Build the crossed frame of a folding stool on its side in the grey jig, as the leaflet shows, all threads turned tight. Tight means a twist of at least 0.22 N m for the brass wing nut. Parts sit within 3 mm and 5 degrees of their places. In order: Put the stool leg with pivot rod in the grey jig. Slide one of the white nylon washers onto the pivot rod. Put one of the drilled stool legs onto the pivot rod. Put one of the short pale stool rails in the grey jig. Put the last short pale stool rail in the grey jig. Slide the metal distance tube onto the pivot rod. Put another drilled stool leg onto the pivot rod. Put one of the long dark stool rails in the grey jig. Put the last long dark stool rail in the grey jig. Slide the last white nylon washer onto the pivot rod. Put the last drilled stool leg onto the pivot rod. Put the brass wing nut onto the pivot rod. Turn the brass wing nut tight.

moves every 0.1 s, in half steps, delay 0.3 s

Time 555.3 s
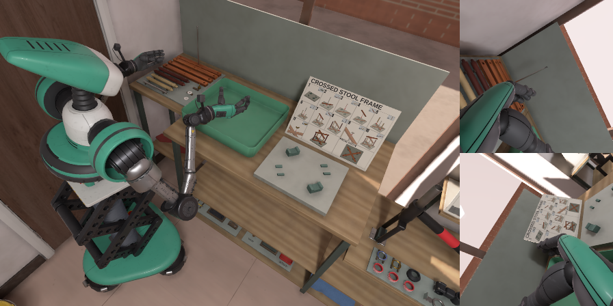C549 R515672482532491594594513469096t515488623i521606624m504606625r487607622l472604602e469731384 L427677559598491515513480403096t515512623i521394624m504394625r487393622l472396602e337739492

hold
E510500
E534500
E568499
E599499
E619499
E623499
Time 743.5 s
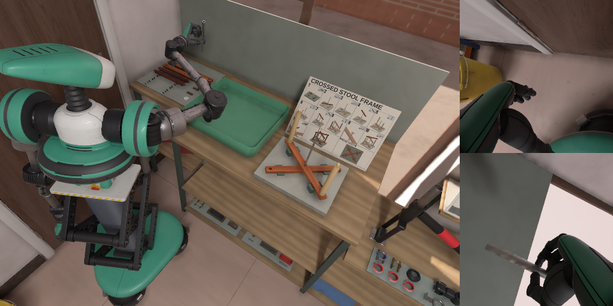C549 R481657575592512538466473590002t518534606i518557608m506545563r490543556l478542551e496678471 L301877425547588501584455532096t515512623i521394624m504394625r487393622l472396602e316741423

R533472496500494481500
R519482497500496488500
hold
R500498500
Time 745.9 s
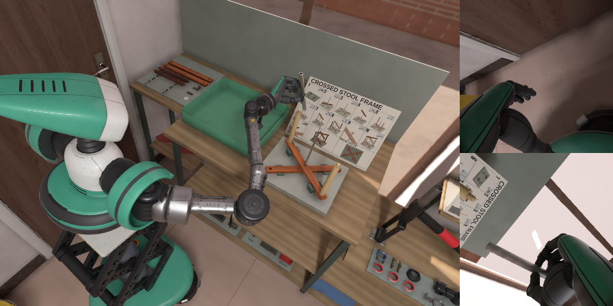C549 R577645451599487493505484599002t518534606i518557608m506545563r490543556l478542551e526675352 L335877426541588477588455483096t515512623i521394624m504394625r487393622l472396602e346741418

hold
hold
R502498496
hold
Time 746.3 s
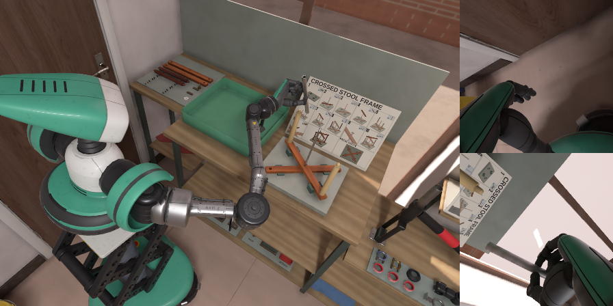C549 R578645450599487492506484599002t518534606i518557608m506545563r490543556l478542551e526675348 L335878427540588476588455482096t515512623i521394624m504394625r487393622l472396602e348741417

hold
hold
hold
R508506477
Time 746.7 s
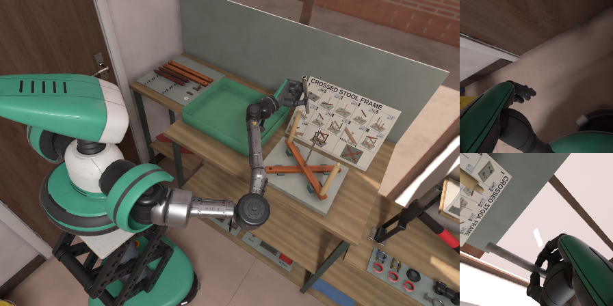C549 R578645449599487492506484599002t518534606i518557608m506545563r490543556l478542551e526675348 L335877427540588476588455482096t515512623i521394624m504394625r487393622l472396602e347741417

R519514456
R526518441502498501500
R528518440
R524516449501500503500
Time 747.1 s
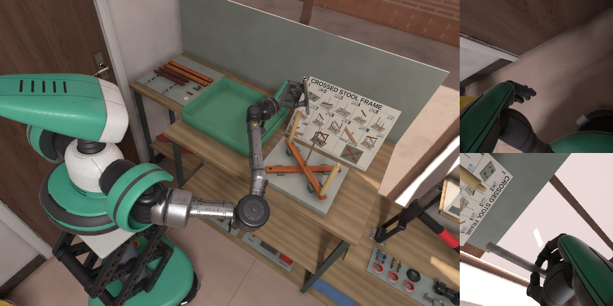C549 R579646446599487492506484599002t518534606i518557608m506545563r490543556l478542551e526675347 L335877427540588476588455482096t515512623i521394624m504394625r487393622l472396602e347741417

R516512461
R508506479
R503502493500500500500
hold
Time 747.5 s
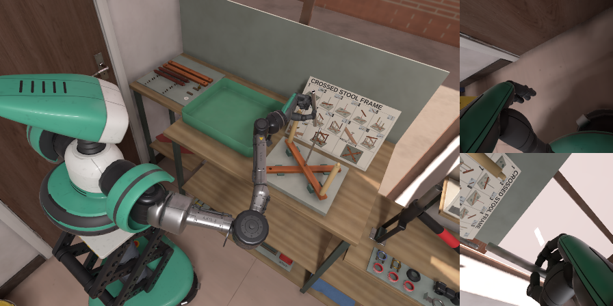C549 R585650435599488493505484598002t518534606i518557608m506545563r490543556l478542551e524675334 L335877427540588476588455482096t515512623i521394624m504394625r487393622l472396602e347741417

hold
R505500503
R509504504
R511506505
R511506505
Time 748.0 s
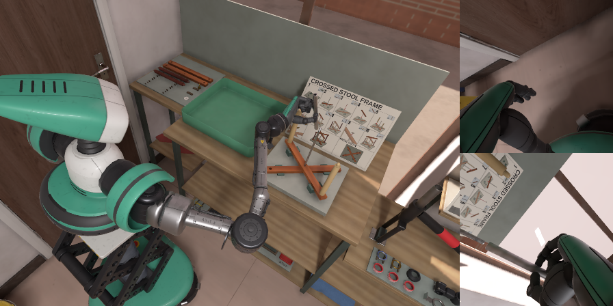C549 R585650433599488493505484599002t518534606i518557608m506545563r490543556l478542551e523675331 L335877427540588476588455482096t515512623i521394624m504394625r487393622l472396602e347741417

R511502505
R511500505
R511500505
R512498503
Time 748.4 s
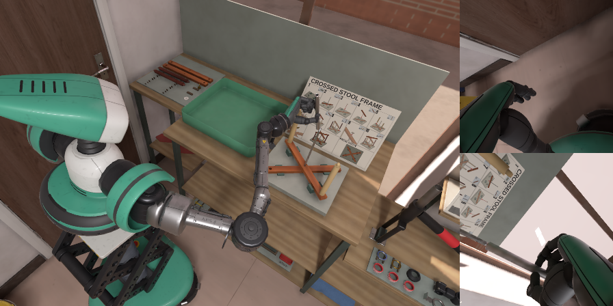C549 R587651434599488492506484598002t518534606i518557608m506545563r490543556l478542551e524675333 L335877427540588476588455482096t515512623i521394624m504394625r487393622l472396602e347741417

R514496504497498507500
R517494506494498517500
R521494508491500524500
R520496509488500530500
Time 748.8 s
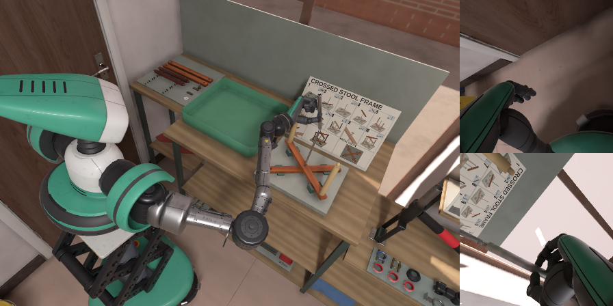C549 R590652435599488492506484599002t518534606i518557608m506545563r490543556l478542551e524675334 L335877427540588476588455482096t515512623i521394624m504394625r487393622l472396602e347741417

R520496509489500532500
R518500509490500531500
R514504507492498523500
R509508504494498517500
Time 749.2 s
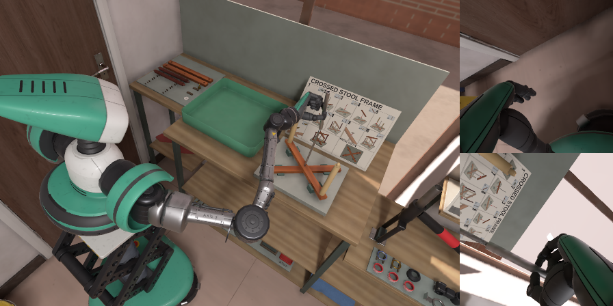C549 R595652437600504493507492599002t518534606i518557608m506545563r490543556l478542551e525673338 L335877427540588476588455482096t515512623i521394624m504394625r487393622l472396602e347741417

R504512502
R500512504
R497510505500500500500
R497508505
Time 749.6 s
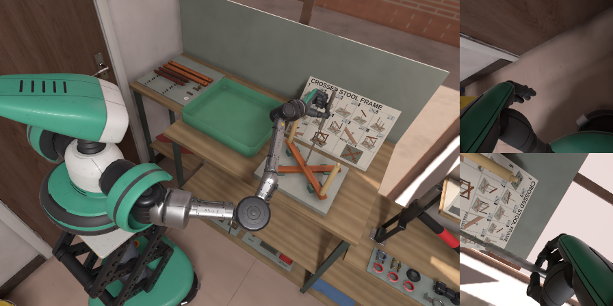C549 R598653439598521492508500600002t518534606i518557608m506545563r490543556l478542551e526670344 L335877427540588476588455482096t515512623i521394624m504394625r487393622l472396602e347741417

hold
hold
hold
R500516496e500498491
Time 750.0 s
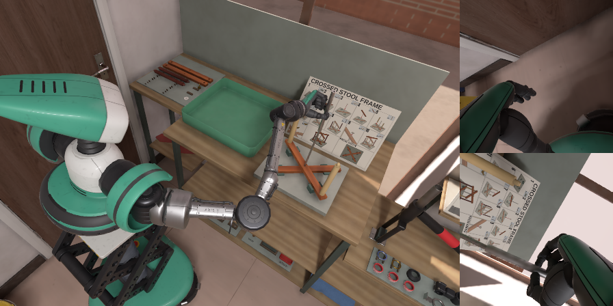C549 R598656440597522492508500600002t518534606i518557608m506545563r490543556l478542551e526671344 L335877427540588476588455482096t515512623i521394624m504394625r487393622l472396602e347741417

R501534494e499502484
R501552494
R502562496497500501500
R501570498
